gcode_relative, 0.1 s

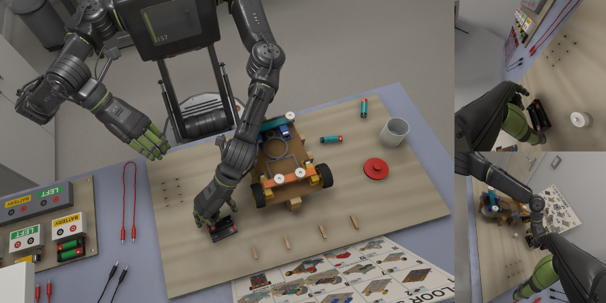R 490 -139 1060, 0 0 -100, 71 70 0, 96, tips 15 -12 123, 21 106 124, 4 106 125, -13 107 122, -28 104 102. L 680 -31 883, 35 5 -94, -13 99 1, 61, tips 15 5 124, 15 -98 125, 6 -44 74, -10 -40 66, -22 -39 60. Base. Camera 930 26 1712, -46 2 -89, 26 96 -11

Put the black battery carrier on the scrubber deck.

T2 G91 G1 X2.4 Y0.6 Z-3.5
